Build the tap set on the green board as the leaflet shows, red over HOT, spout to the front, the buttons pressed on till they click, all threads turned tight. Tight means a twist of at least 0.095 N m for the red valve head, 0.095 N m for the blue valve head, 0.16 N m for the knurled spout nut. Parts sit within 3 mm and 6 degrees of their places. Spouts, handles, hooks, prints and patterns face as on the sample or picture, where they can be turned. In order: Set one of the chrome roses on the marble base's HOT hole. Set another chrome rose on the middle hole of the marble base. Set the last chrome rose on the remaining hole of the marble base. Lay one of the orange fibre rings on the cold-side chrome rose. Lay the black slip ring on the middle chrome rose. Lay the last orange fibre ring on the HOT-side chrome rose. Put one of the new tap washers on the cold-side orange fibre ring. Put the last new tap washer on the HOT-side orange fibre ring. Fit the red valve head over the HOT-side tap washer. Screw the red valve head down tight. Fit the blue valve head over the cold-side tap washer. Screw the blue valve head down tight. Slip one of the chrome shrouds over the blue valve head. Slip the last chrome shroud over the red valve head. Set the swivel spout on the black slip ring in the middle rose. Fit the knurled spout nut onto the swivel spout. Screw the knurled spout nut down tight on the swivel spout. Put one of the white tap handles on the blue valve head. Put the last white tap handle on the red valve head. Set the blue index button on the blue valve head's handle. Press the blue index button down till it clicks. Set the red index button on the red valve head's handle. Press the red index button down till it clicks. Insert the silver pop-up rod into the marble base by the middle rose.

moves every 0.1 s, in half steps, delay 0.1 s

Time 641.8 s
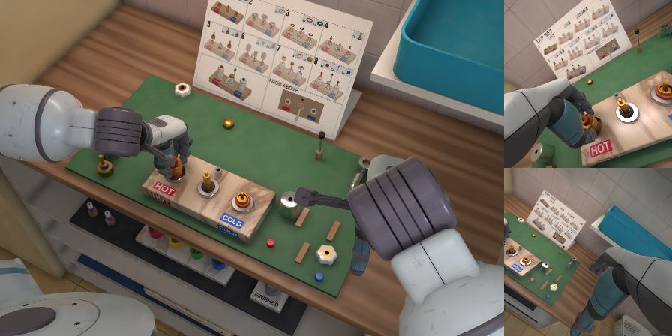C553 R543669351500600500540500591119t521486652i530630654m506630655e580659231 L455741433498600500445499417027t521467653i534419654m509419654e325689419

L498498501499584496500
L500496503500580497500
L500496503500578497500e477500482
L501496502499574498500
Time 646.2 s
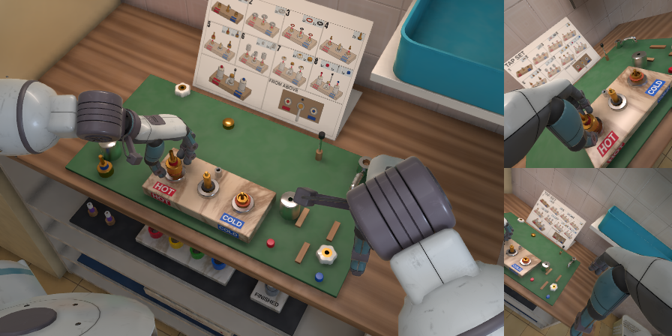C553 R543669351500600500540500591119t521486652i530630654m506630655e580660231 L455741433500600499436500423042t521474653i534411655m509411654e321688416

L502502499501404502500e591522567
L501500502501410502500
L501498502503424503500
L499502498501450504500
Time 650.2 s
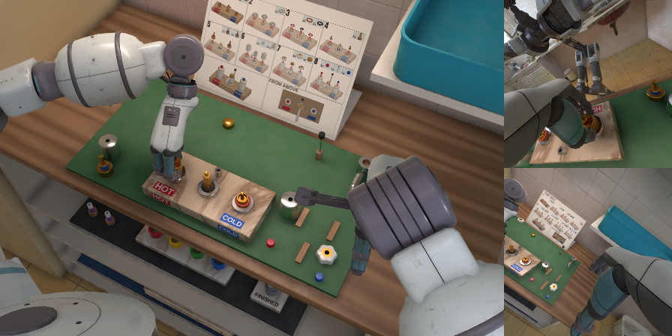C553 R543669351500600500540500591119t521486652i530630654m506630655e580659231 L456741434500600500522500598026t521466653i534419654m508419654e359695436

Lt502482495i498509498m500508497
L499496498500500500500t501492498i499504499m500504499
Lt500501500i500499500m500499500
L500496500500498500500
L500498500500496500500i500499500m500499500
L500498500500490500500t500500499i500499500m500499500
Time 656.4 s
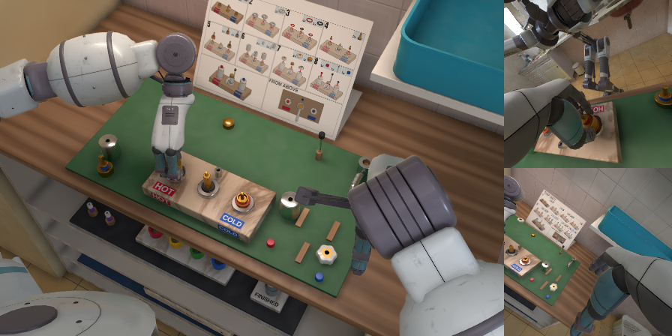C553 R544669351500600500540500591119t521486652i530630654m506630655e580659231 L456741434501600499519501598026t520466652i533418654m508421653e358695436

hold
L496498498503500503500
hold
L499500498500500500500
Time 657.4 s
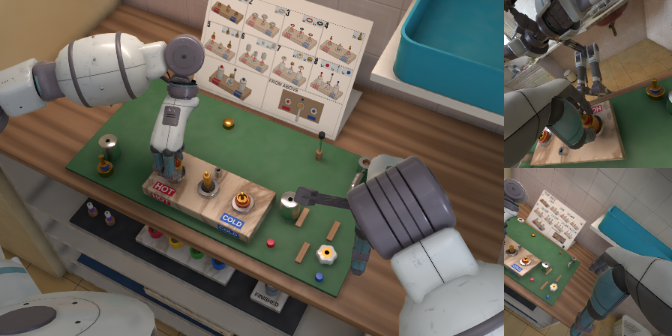C553 R543669351500600500540500591119t521486652i530630654m506630655e580659231 L456741433501600499523501597026t520466653i533418654m508421653e359695436

L496498498503494503500
L496498501501488502500i500499500m500499500
L497500503501478502500t501499500i500498500m500499500
L498500501501458502500t501501500i500496500m500497500
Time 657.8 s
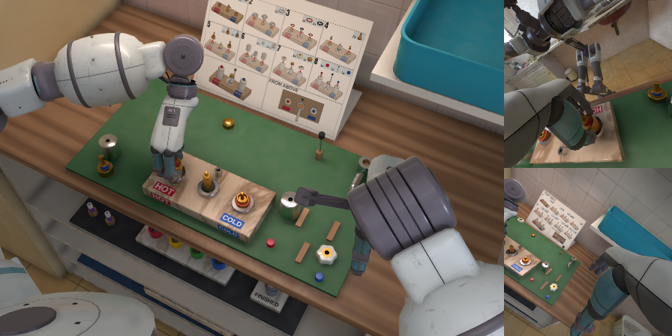C553 R543669351500600500540500591119t521486652i530630654m506630655e580659231 L455741433500600499517501599031t520469653i533417654m508419654e357695435

L497500500500438500500t501506500i500493500m500493500
L497500500500416500500t502506500m501493500
L496500501500398500500t501504500i500497500
L497498503500390500500t501500500
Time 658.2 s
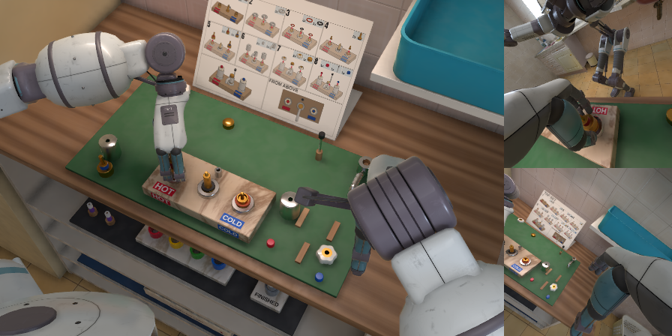C553 R543669351500600500540500591119t521486652i530630654m506630655e580659231 L455741433499600500468500595042t521474653i533410654m508412654e343693430

L498498501500390497500
L500500500500396497500i500501501m500499501
L497500500500402497500
L497500500500410497500
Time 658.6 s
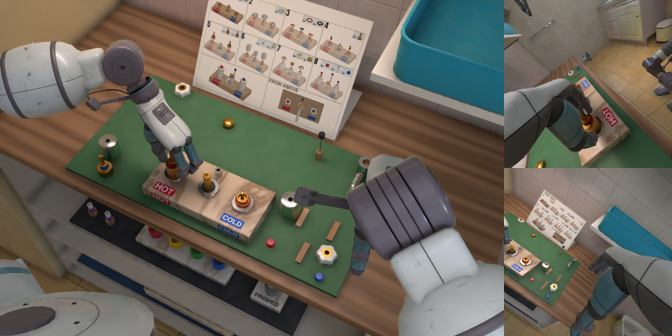C553 R543669351500600500540500591119t521486652i530630654m506630655e580659231 L455741433498600500411499546042t521473653i533410655m509410654e325689419

L499500498502418496500e448488460
L500500500500424497500
L500500500502426499500
L498500501502426499500
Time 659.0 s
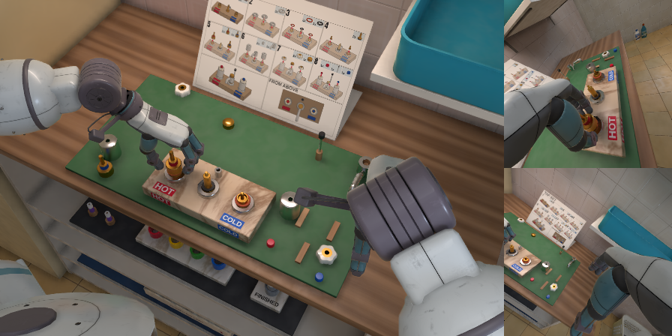C553 R543669351500600500540500591119t521486652i530630654m506630655e580660231 L455741434499600499401499489042t521473653i533411655m509410655e317687413

L499500498502426499500
L499500498502424499500
L500500500503420500500
L501500502503416500500
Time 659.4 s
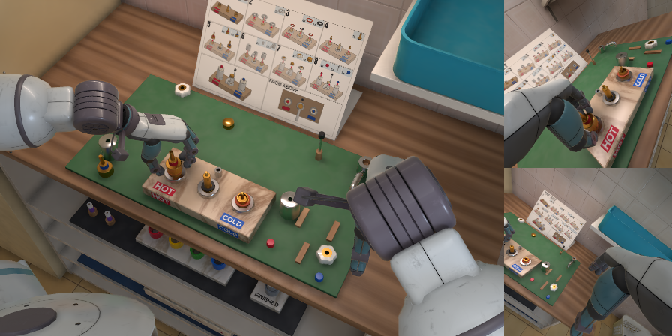C553 R543669351500600500540500591119t521486652i530630654m506630655e580660231 L455741433500600499420499439042t521473653i533411655m509410655e319687414

L503500500501410502500
L502500499501404502500e589524566
L500500500501410502500
L501496502504422502500e596516555
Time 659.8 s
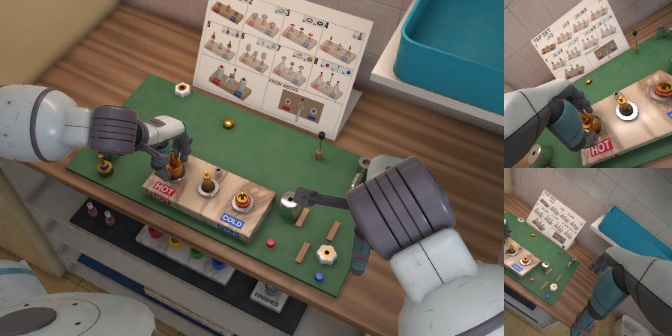C553 R543669351500600500540500591119t521486652i530630654m506630655e580659231 L455741433501600498474499404042t521473653i533411655m509410655e334691425

L500500500503448503500
hold
hold
hold
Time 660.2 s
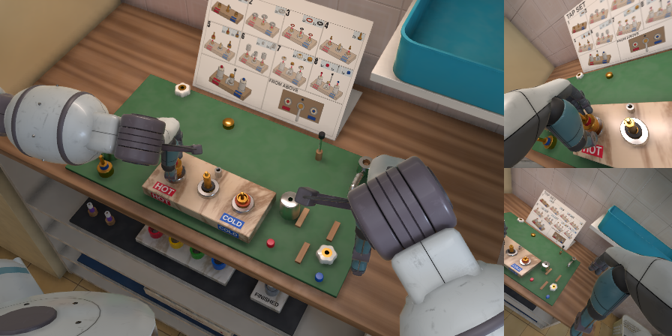C553 R544669351500600500540500591119t521486652i530630654m506630655e580659231 L455741434500600499504499400042t522473653i533411655m509410655e342693429

L502498499i500502500m500501500
L503500500t500497501i500506500m500505500
L503500500500502500500t500493501i500509500m500508500
L500500500500504500500t500490500i500506500m500510500
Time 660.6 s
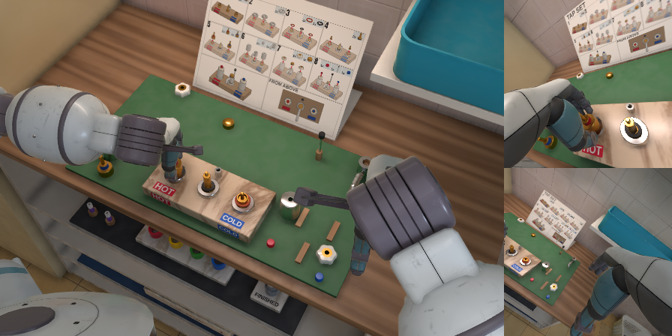C553 R543669351500600500540500591119t521486652i530630654m506630655e580659231 L455741433500600500503500400038t522472653i533414655m509413655e343693429

L500500500500512500500t500489500i500507500m500506500
L500500500500522500500t500500499i500502499m500506499
L498500501500540500500t500493498i500505499m500503499
L498500501502558499500t502479493i499511496m500509496
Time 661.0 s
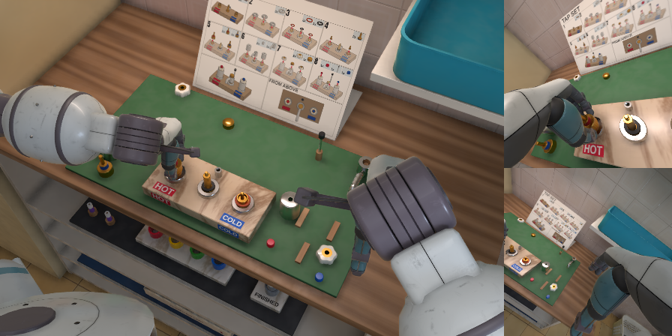C553 R543669351500600500540500591119t521486652i530630654m506630655e580659231 L455741433500600500491500400029t522469654i534418655m509420655e338692427

L499500498502576499500t503466489i498517495m499514494
L500498500500590497500t503462487i497518494m499515493
L500498500499592498500i497519494m499516493
L498498501500586497500
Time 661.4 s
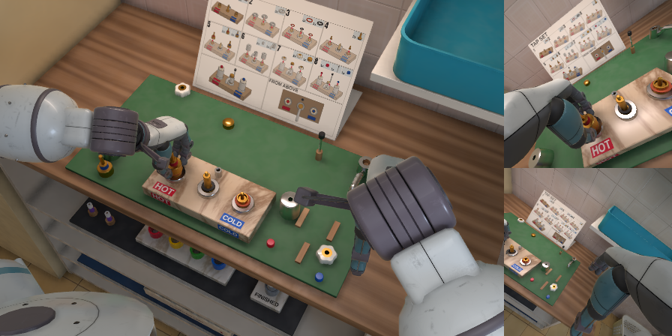C553 R543669351500600500540500591119t521486652i530630654m506630655e580659231 L455741433499600500439499421025t522466653i534420655m508421654e322688416

L501498502499580496500e460492468
L501498502499576496500t504465487
L501496502499574498500
L500496500499574498500t504467488i497517494m500515494
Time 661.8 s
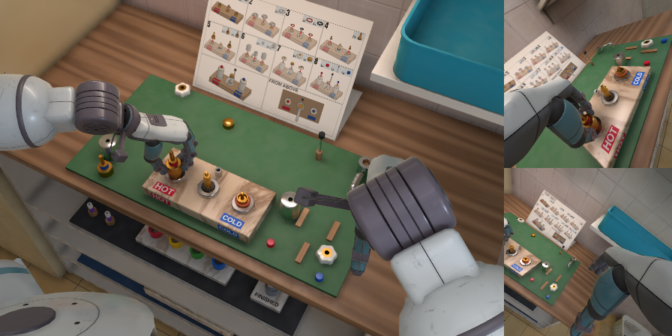C553 R543669351500600500540500591119t521486652i530630654m506630655e580659231 L455741433499600501406500467025t521466653i534420655m508421654e317687412

L501496502499574498500
L500496500499576498500t503469489m500514494
L502496499500578500500
L502496499500586500500t503470490
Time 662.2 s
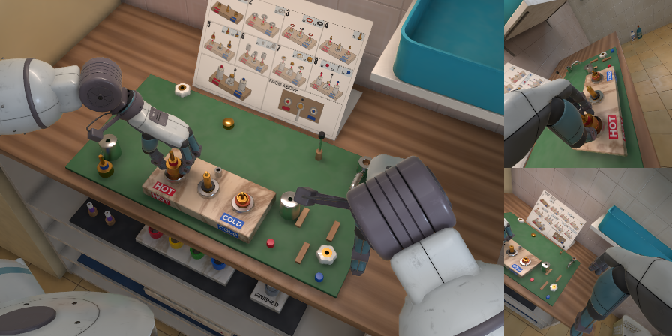C553 R543669351500600500540500591119t521486652i530630654m506630655e580659231 L455742434500600500402500521025t522465653i534419655m509420655e322688416

L502496499500594500500i497517495
L500496500498602501500
L500496500500608503500e597518559
L502498499501610502500
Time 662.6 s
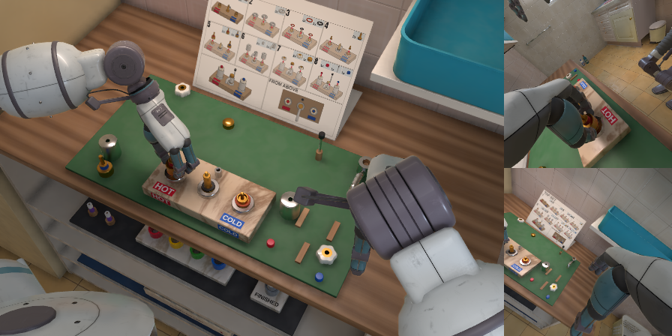C553 R543669351500600500540500591119t521486652i530630654m506630655e580659231 L455742434501600500439501579025t522466653i534419655m509420655e338693427

L500496497503610503500
L499498498501596504500
L500498500501578504500e577504529
L499496498503548503500
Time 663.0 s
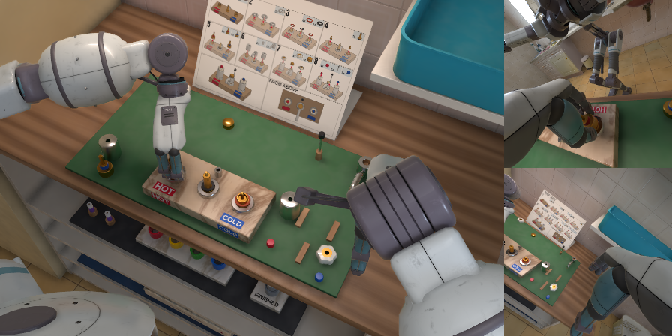C553 R543669351500600500540500591119t521486652i530630654m506630655e580659231 L456742433501600499508501600025t522466653i534419655m509421654e357695435

hold
hold
Lt502475492i498514495m500512495
Lt501489497i499506498m500505498
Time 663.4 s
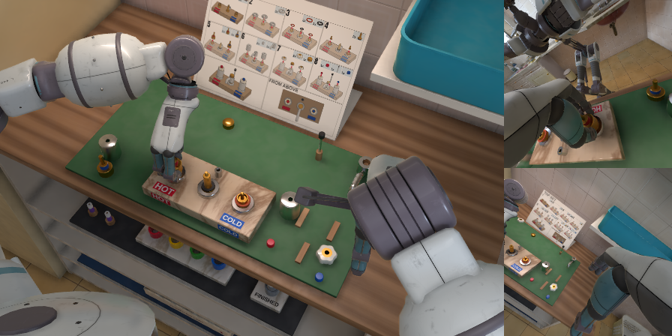C553 R543669351500600500540500591119t521486652i530630654m506630655e580659231 L456742433500600500522500598026t522466653i534419655m509421654e359695436

Lt500501500i500499500m499500500
L498498501500494500500m500499500
L498498501500486500500i500499500m500499500
L498498501500476500500t501500500i500499500
L498498501500460500500t501502500i500498500m500498500
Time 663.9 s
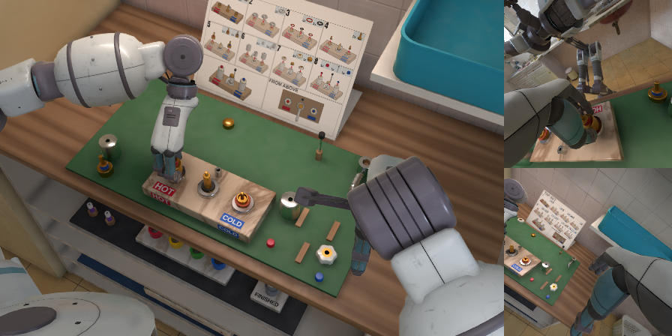C553 R543669351500600500540500591119t521486652i530630654m506630655e580659231 L456741433500600500516500599030t522468653i534417655m509418655e357695435

L498500501500440500500t500505499i499494499m500494499
L499500498500418500500t500507499i499491499m500491499
L499500498500400500500t499504500i500493499m500493499
L497498500499390498500i500498500m500497500
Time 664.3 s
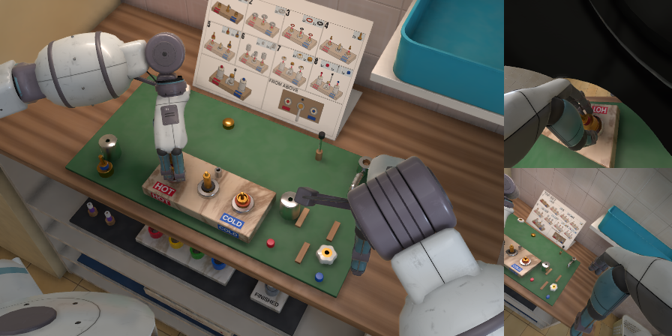C553 R543669351500600500540500591119t521486652i530630654m506630655e580659231 L456741433499600501468499595042t522474653i533410654m509411654e343693430

L498498501499390496500
L500500500499396496500t500499500
L500500500500404497500i500501500
L499500498500412497500
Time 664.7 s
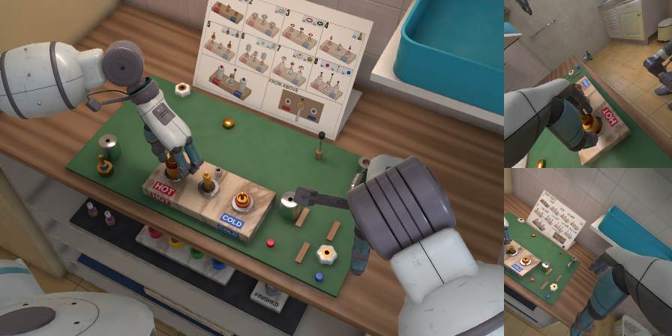C553 R543669351500600500540500591119t521486652i530630654m506630655e580659231 L455741434498600500411499545043t521474653i533410654m509410654e325689419

L499500498500420497500
L499500498500424497500e463492471
L499500498500426497500
L500500500502426499500
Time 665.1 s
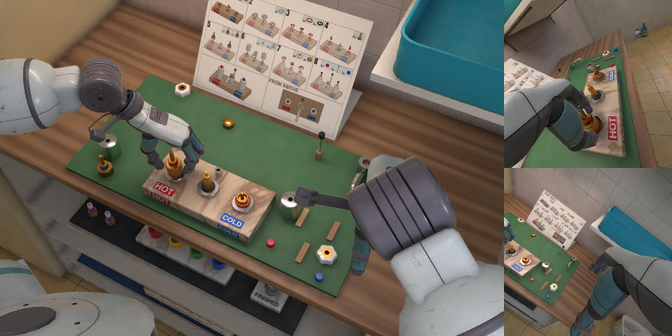C553 R543669351500600500540500591119t521486652i530630654m506630655e580659231 L455741434499600499401499489043t521474653i533410654m509410654e317687412

L500502500502426499500
L502502499502424499500
L500500497503422500500
L502500499501420502500
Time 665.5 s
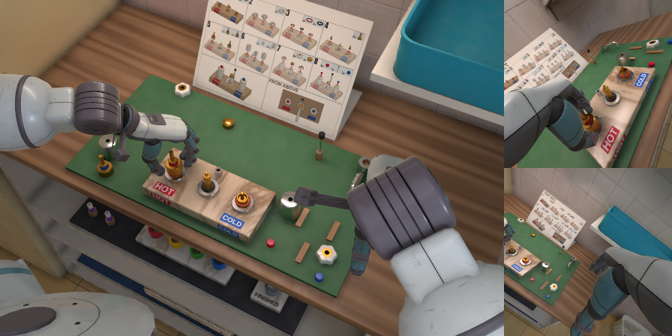C553 R543669351500600500540500591119t521486652i530630654m506630655e580659231 L455741433500600499421499439043t521474653i533410654m509410654e319687414

L500500500501412502500
L500502500501404502500e589524566
L502502499501410502500
L503498500503424503500
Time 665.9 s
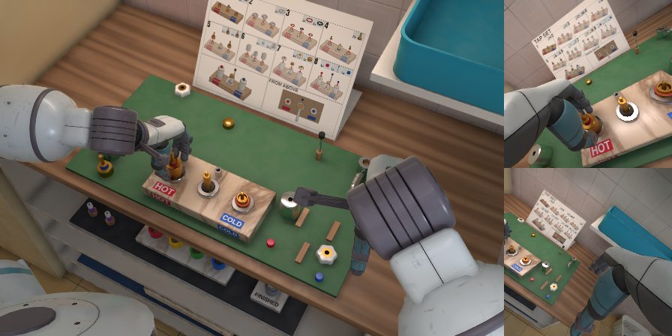C553 R543669351500600500540500591119t521486652i530630654m506630655e580659231 L455741434501600499474499403043t521474653i533410654m509410654e334691425

L502500499501450504500
L500500500503478503500
L499500498
hold
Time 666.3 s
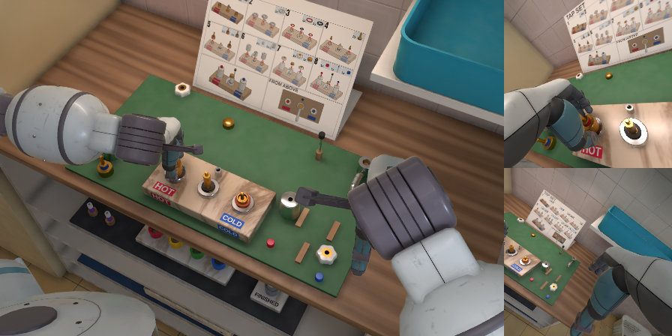C553 R543669351500600500540500591119t521486652i530630654m506630655e580659231 L455741434501600500504500400043t521474653i533410654m509410654e343693429

hold
hold
Lt500498500i500502500m500502500
L501500502t500495500i500505500m500505500
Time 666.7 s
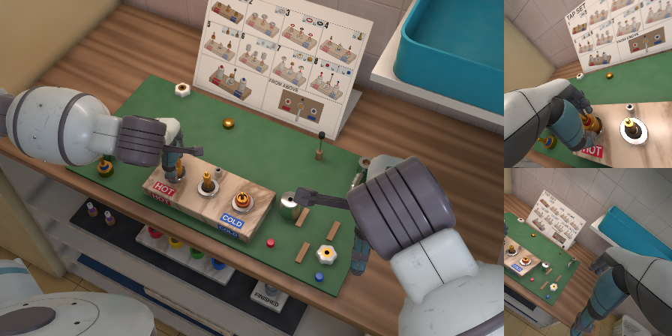C553 R543669351500600500540500591119t521486652i530630654m506630655e580659231 L455741433500600500503500400043t521474653i533410654m509410654e343693430

L501500502498502501500t500491500i500508500m500509500
L500500500498504501500t500489500i500510500m500511500
L500500500500512500500t500498500i500499500m501500500
L498500501502522499500t501488497i499503499m500502498
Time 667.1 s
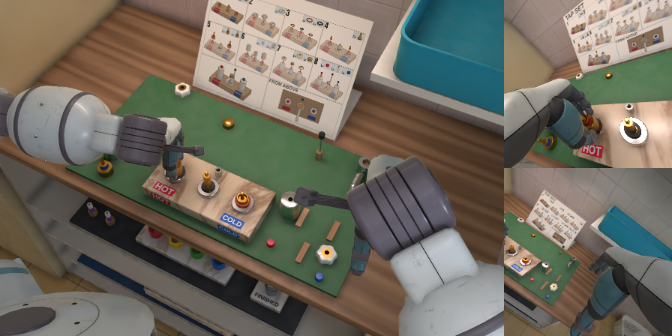C553 R543669351500600500540500591119t521486652i530630654m506630655e580659231 L455741433499600500501500400029t522468654i534418655m509419655e342693429

L498502501500540500500t502475492i499509497m500507496
L498500501500558500500t503466487i498515495m499513494
L500500503500576497500t503468488
L501500504500590497500t503466488i498517495m499515495
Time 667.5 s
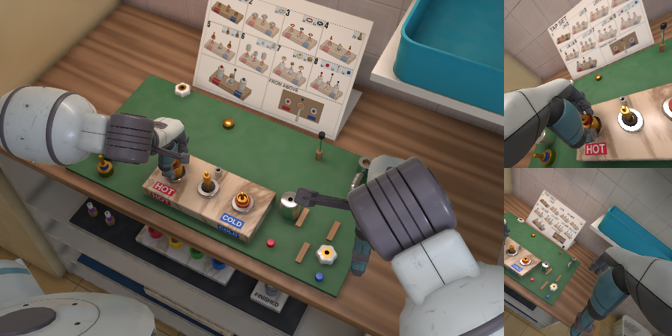C553 R543669350500600500540500591119t521486652i530630654m506630655e580659231 L455741433499600500468499405026t522465653i533418654m509419653e330690422

L501498504500592497500
L501498504500586497500t502467488
L501498504499580496500t502466488e460492468
L503498503499576496500
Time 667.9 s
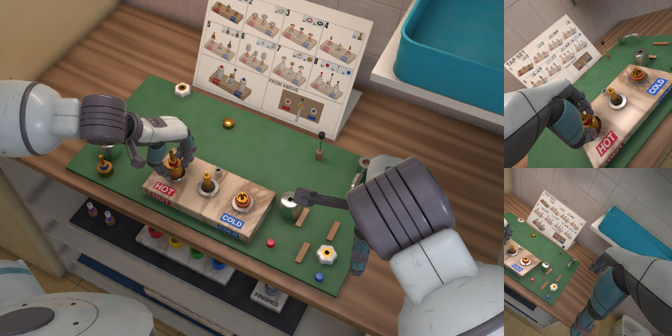C553 R543669351500600500540500591119t521486652i530630654m506630655e580659231 L455741433498600501418499443025t523466653i533419654m508420653e318687413

L501498502500574497500
L501498502499574498500
L503498500499576498500
L504498499499578498500t495468487m501511495
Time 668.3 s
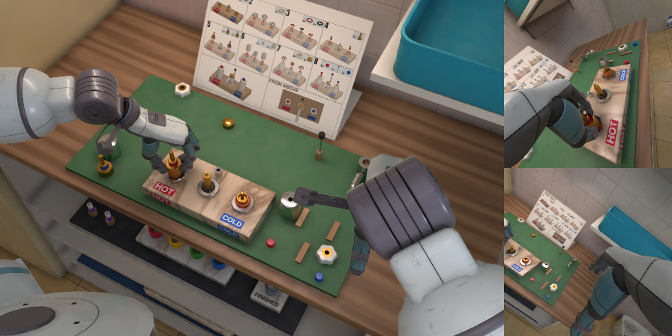C553 R543669351500600500540500591119t521486652i530630654m506630655e580659231 L455742434499600501400499493024t530464653i533418654m507422653e318687413

L499500498500488500500t490468488i498519494
L499500496t485469488m501508496
hold
hold
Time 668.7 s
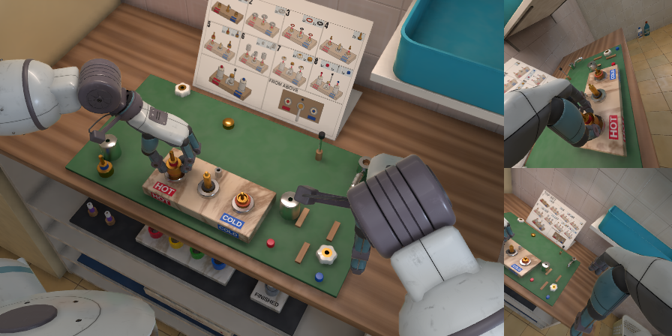C553 R543669350500600500540500591119t521486652i530630654m506630655e580659231 L455741434499600501400499494024t530463653i534417655m508421653e318687413

Lt489469488m501512495
Lt493477492i498515496m501509496
Lt497492498i499505499m500503499
L500498500t500501500i500499500m499500500
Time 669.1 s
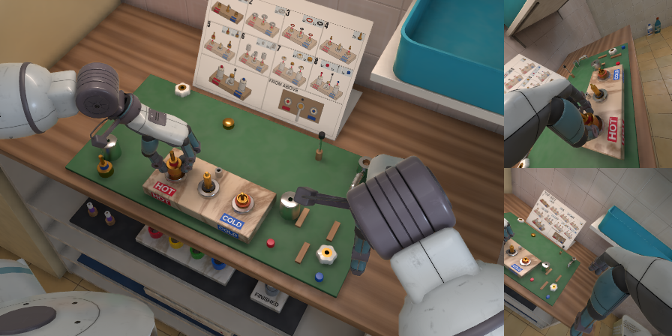C553 R543669351500600500540500591119t521486652i530630654m506630655e580659231 L455742434500600501400500493025t529464653i534416655m508421653e318686413

Lm500499500
Li500499500m500499500
Lt499500500m500498500
Lt499502500i500498500m500497500
Lt496508500i500494500m501492500
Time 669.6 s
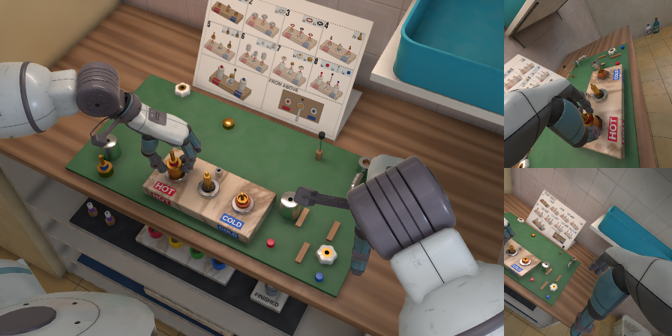C553 R543669351500600500540500591119t521486652i530630654m506630655e580659231 L455741434499600501400499494029t530466653i534414655m507419654e318687413

Lt493509500i500494500m502491501
Lt493506500i500497500m501494501
Lt495501500i500501500m501498501
Li500503500
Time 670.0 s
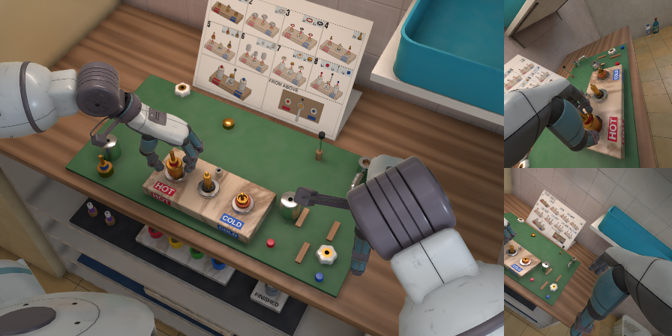C553 R543669351500600500540500591119t521486652i530630654m506630655e580659231 L455741434499600501400499494044t523474653i534409655m509410654e318687413

L502498499
L502496499
L500494500
L500484500
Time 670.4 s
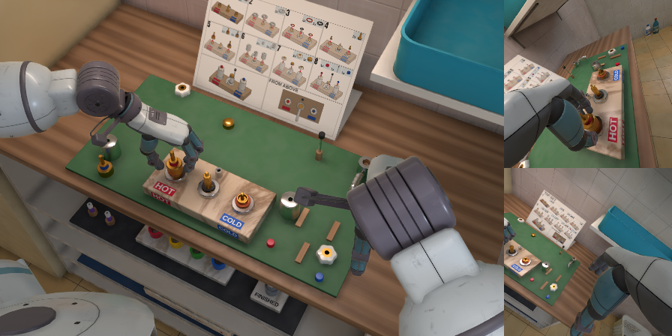C553 R543669351500600500540500591119t521486652i530630654m506630655e580659231 L455741434499600501400499494041t522473653i534411655m509411655e318687413

L500472500
L500452500500496500500
L496434501500492500500
L481422503500490500500
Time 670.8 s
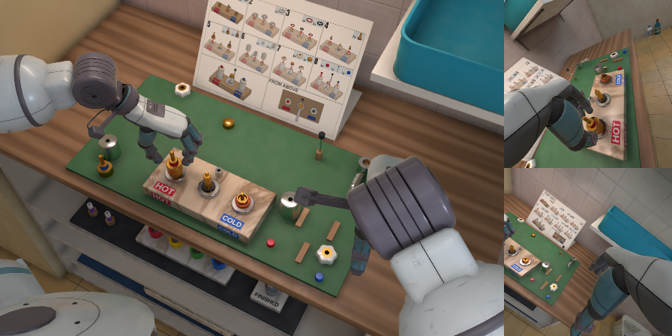C553 R543669351500600500540500591119t521486652i530630654m506630655e580659231 L455731434500600501400500491041t522473653i534411655m509411655e318686413

L461424507498488501500
L432456513498488501500e453496456
L409494516500486500500
L399522520499486498500
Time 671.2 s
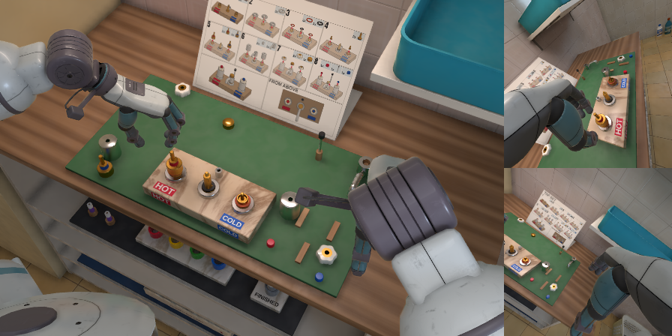C553 R544669351500600500540500591119t521486652i530630654m506630655e580659231 L445721436499600500401499484041t522473653i534411655m509411655e313685408

L399532520497486500500
L402536520498486501500
L406538519500488500500e446486417
L418536514500490500500e455496428
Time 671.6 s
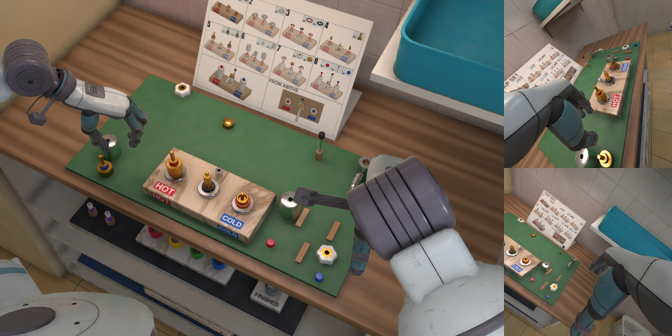C553 R543669351500600500540500591119t521486652i530630654m506630655e580659231 L421729441500600500404500473041t522473653i534411655m509411655e295681385

L434534511500492500500
L462530508
L485526504500498503500
L498516501
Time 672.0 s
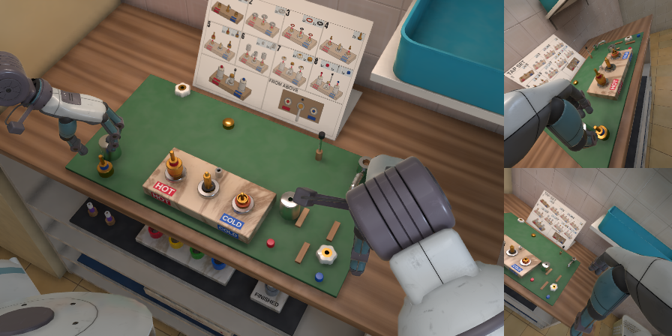C553 R543669351500600500540500591119t521486652i530630654m506630655e580659231 L412735442500600499405500469041t522473653i534411655m509411655e290680378

hold
hold
L500498500
L500500500
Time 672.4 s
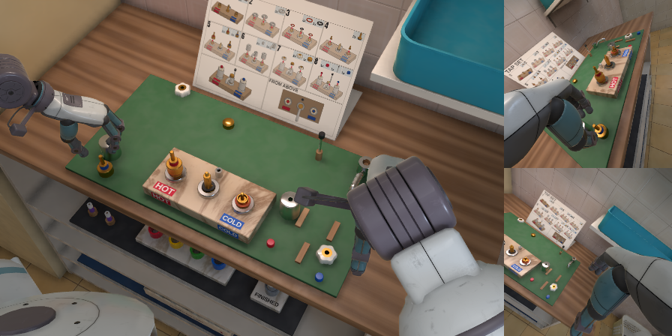C553 R543669351500600500540500591119t521486652i530630654m506630655e580659231 L412736442499600499405499469041t522473653i534411655m509411655e290680378

L502510499
L503520497502498499500
L502524496
L500524497
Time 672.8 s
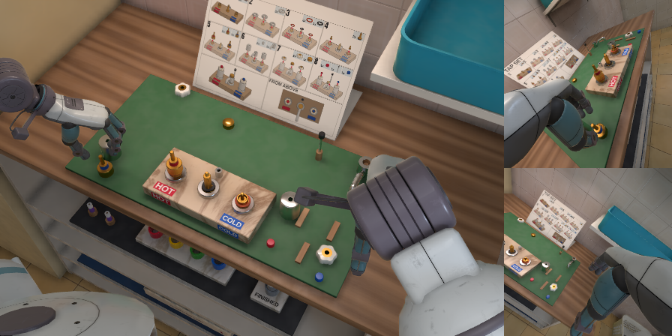C553 R543669351500600500540500591119t521486652i530630654m506630655e580659231 L412739442500600500405500468041t522473653i534411655m509411655e290679377

L499526498
L500530500
L500538500e497506500
L502542499
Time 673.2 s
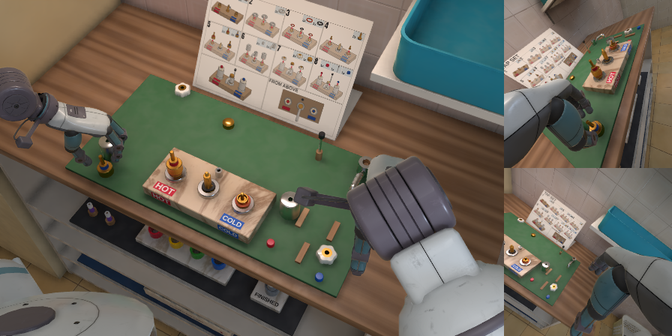C553 R543669351500600500540500591119t521486652i530630654m506630655e580659231 L412746441500600500405500468041t522473653i534411655m509411655e290679378

L500540500
L500534500
L500524500
L501514502
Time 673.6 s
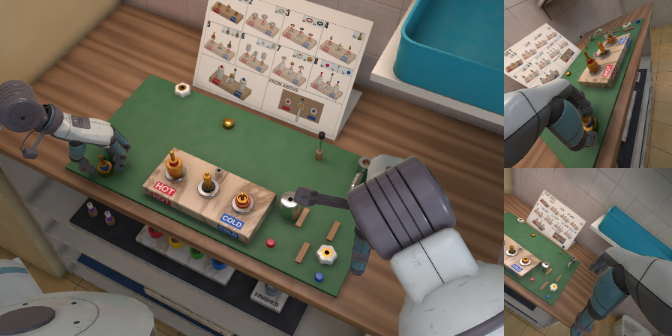C553 R543669351500600500540500591119t521486652i530630654m506630655e580659231 L412753441500600500405500468041t522473653i534411655m509411655e291679379

L500508500
hold
hold
hold
Lt500497500i500504500m500504500
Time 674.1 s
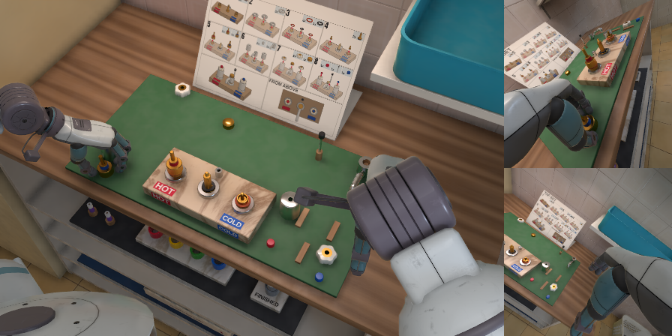C553 R543669351500600500540500591119t521486652i530630654m506630655e580659231 L412754441500600500405500468041t522473653i534411655m509411655e291679379

Lt500496500i500506500m500505500
Li500506500m500505500
Lt499496500i500506500m500505500
Lt499496500i500506500m500505500
Lt500501500i500506500m500505500
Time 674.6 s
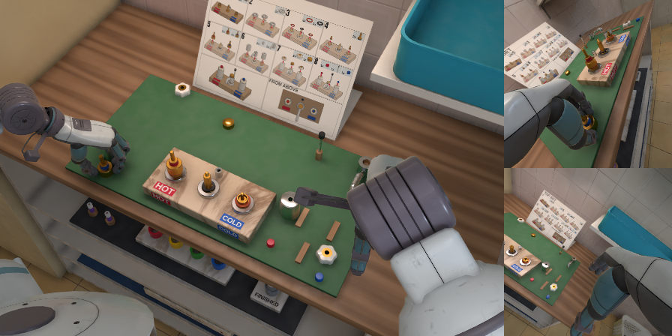C553 R543669351500600500540500591119t521486652i530630654m506630655e580659231 L412754441500600500405500468031t522469653i534418655m509417655e291679379

Lt500499500i500502500m500501500
Lt501491498i499504498m500503498
Lt502481496i499507497m500506497
Lt502476494i498510497m499509496
